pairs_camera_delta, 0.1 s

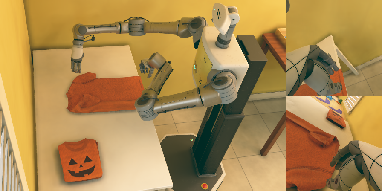R -393 -164 2148, -12 71 70, -5 70 -72, 32, tips 15 27 134, 24 75 135, 7 75 135, -12 75 131. L 26 -135 2176, -11 68 72, 38 70 -60, 30, tips 15 -28 134, 25 -74 135, 7 -74 135, -12 -74 131. Base. Camera 2365, 12 -68 -72

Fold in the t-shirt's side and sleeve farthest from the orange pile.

R: position x=+0 y=+1 z=+0 rotation rx=+0.2 ry=+0.0 rz=+0.1 grip=+1 thumb thumb_x=+0 thumb_y=+0 thumb_z=+0 index index_x=+0 index_y=+0 index_z=+0 middle middle_x=+0 middle_y=+1 middle_z=+0 ring ring_x=+0 ring_y=+0 ring_z=+0 | L: position x=+0 y=+1 z=+0 rotation rx=+0.2 ry=-0.1 rz=+0.1 grip=+1 thumb thumb_x=+0 thumb_y=+0 thumb_z=+0 middle middle_x=+0 middle_y=+0 middle_z=+0 ring ring_x=+0 ring_y=+0 ring_z=+0 | base forward=+0 left=+0 turn_left=+0.0
